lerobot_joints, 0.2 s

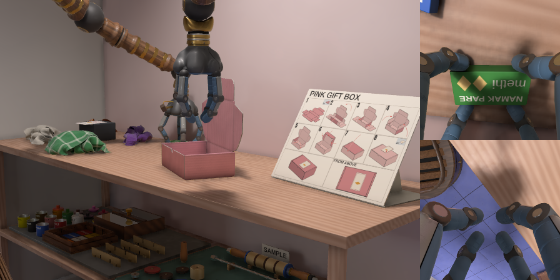R joints 42 93 -118 124 76 -65 140, 520 -148 213, 0 0 -100, 56 -83 0, 32, tips 0 -26 179, 25 0 179, 0 26 178, -26 0 178. L joints 58 69 -109 51 84 -62 -14, 697 633 22, 0 0 -100, -98 19 0, 83, tips 0 53 180, 52 1 179, -1 -50 180, -51 0 179. Torso joints 496. Base. Camera 72 -1559 373, 32 94 -15, 95 -32 0
{"right_j1.pos": 42.3, "right_j2.pos": 93.3, "right_j3.pos": -118.0, "right_j4.pos": 124.2, "right_j5.pos": 76.0, "right_j6.pos": -64.9, "right_j7.pos": 139.9, "right_grip.pos": 16, "right_thumb_x.pos": 0.0, "right_thumb_y.pos": -25.9, "right_thumb_z.pos": 178.7, "right_index_x.pos": 25.2, "right_index_y.pos": -0.3, "right_index_z.pos": 178.6, "right_middle_x.pos": -0.2, "right_middle_y.pos": 25.5, "right_middle_z.pos": 178.5, "right_ring_x.pos": -25.7, "right_ring_y.pos": 0.1, "right_ring_z.pos": 178.5, "left_j1.pos": 58.5, "left_j2.pos": 69.1, "left_j3.pos": -108.8, "left_j4.pos": 50.8, "left_j5.pos": 84.5, "left_j6.pos": -62.3, "left_j7.pos": -13.6, "left_grip.pos": 42, "left_thumb_x.pos": 0.0, "left_thumb_y.pos": 52.6, "left_thumb_z.pos": 179.5, "left_index_x.pos": 51.7, "left_index_y.pos": 0.7, "left_index_z.pos": 179.3, "left_middle_x.pos": -0.6, "left_middle_y.pos": -49.8, "left_middle_z.pos": 179.6, "left_ring_x.pos": -50.9, "left_ring_y.pos": -0.4, "left_ring_z.pos": 179.1, "t1.pos": 496.5, "forward.pos": 0.0, "left.pos": 0.0, "turn_left.pos": 0.0}

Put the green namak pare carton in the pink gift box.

{"right_j1.pos": 42.3, "right_j2.pos": 93.3, "right_j3.pos": -118.0, "right_j4.pos": 124.2, "right_j5.pos": 76.0, "right_j6.pos": -64.9, "right_j7.pos": 139.9, "right_grip.pos": 16, "right_thumb_x.pos": 0.0, "right_thumb_y.pos": -25.3, "right_thumb_z.pos": 178.9, "right_index_x.pos": 25.4, "right_index_y.pos": -0.3, "right_index_z.pos": 178.6, "right_middle_x.pos": -0.2, "right_middle_y.pos": 25.6, "right_middle_z.pos": 178.5, "right_ring_x.pos": -25.8, "right_ring_y.pos": 0.0, "right_ring_z.pos": 178.4, "left_j1.pos": 58.5, "left_j2.pos": 69.1, "left_j3.pos": -108.8, "left_j4.pos": 50.8, "left_j5.pos": 84.5, "left_j6.pos": -62.3, "left_j7.pos": -13.6, "left_grip.pos": 33, "left_thumb_x.pos": 0.0, "left_thumb_y.pos": 43.6, "left_thumb_z.pos": 176.5, "left_index_x.pos": 39.7, "left_index_y.pos": -0.3, "left_index_z.pos": 175.3, "left_middle_x.pos": 0.4, "left_middle_y.pos": -38.8, "left_middle_z.pos": 175.6, "left_ring_x.pos": -37.9, "left_ring_y.pos": 0.6, "left_ring_z.pos": 175.1, "t1.pos": 496.5, "forward.pos": 0.0, "left.pos": 0.0, "turn_left.pos": 0.0}
